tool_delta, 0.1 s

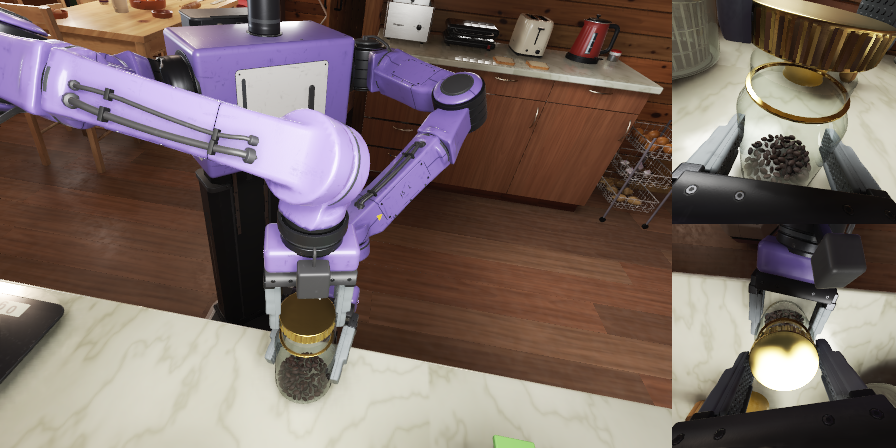R -3 374 298, 0 100 0, 99 0 11, 68. L -3 479 295, -26 34 -90, -96 1 28, 82. Camera 523, 5 62 79, 100 -9 0

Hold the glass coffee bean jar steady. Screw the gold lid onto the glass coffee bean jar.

R500501506500500500482 L500500500500500500480
